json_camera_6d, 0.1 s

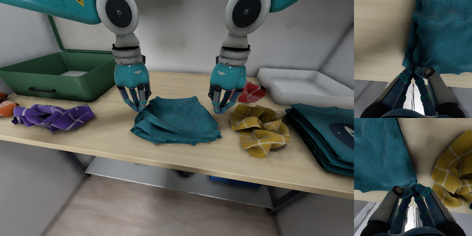R 122 -27 365, 0 77 64, 70 46 -54, 0, tips 0 -2 121, 6 0 125, 0 5 125, -6 0 125. L -112 -35 376, -1 77 64, 76 -41 50, 1, tips 0 8 124, 7 0 128, 0 -6 125, -6 0 124. Base. Head 0 40. Camera 1098, 0 -77 -64
{"right": {"position": [0.122, -0.027, 0.365], "rotation": [0.711, -0.450, 0.541, 0.704, 0.458, -0.543], "gripper": 0.000, "thumb": [0.000, -0.002, 0.121], "index": [0.006, 0.000, 0.125], "middle": [0.000, 0.005, 0.125], "ring": [-0.006, 0.000, 0.125]}, "left": {"position": [-0.112, -0.035, 0.376], "rotation": [-0.649, -0.490, 0.582, 0.761, -0.413, 0.501], "gripper": 0.001, "thumb": [0.000, 0.008, 0.124], "index": [0.007, 0.000, 0.128], "middle": [0.000, -0.006, 0.125], "ring": [-0.006, 0.000, 0.124]}, "base": [0.000, 0.000, 0.000], "head": [-0.001, 0.697]}

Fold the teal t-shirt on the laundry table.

{"right": {"position": [0.122, -0.034, 0.364], "rotation": [0.711, -0.450, 0.541, 0.704, 0.458, -0.543], "gripper": 0.000, "thumb": [0.000, -0.002, 0.120], "index": [-0.002, 0.000, 0.120], "middle": [0.000, -0.003, 0.119], "ring": [0.003, 0.000, 0.119]}, "left": {"position": [-0.111, -0.042, 0.375], "rotation": [-0.649, -0.491, 0.582, 0.761, -0.412, 0.501], "gripper": 0.000, "thumb": [0.000, -0.022, 0.100], "index": [-0.041, 0.000, 0.084], "middle": [0.000, 0.035, 0.084], "ring": [0.031, 0.000, 0.085]}, "base": [0.000, 0.000, 0.000], "head": [0.001, 0.696]}
